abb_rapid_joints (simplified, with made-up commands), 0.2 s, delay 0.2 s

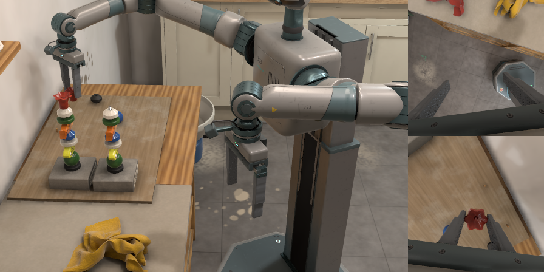R joints 111 52 -116 76 104 -84 -5, 676 -470 1021, 1 -1 -100, 43 -90 1, 50. L joints -10 115 21 114 117 -88 30, 444 477 1148, 0 0 -100, 0 -100 0, 128. Torso joints 703. Base. Camera 968 1493 2018, -33 -79 -52, -92 38 0
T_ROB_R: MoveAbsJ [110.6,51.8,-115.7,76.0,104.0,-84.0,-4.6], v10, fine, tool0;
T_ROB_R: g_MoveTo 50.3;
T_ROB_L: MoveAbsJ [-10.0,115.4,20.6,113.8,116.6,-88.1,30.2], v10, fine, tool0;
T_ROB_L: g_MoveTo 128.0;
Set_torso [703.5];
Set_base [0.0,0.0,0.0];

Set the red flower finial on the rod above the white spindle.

T_ROB_R: MoveAbsJ [115.3,46.4,-113.0,84.0,107.1,-87.9,-10.3], v300, fine, tool0;
T_ROB_R: g_MoveTo 40.4;
T_ROB_L: MoveAbsJ [-9.9,115.4,20.6,113.8,116.6,-88.1,30.3], v10, fine, tool0;
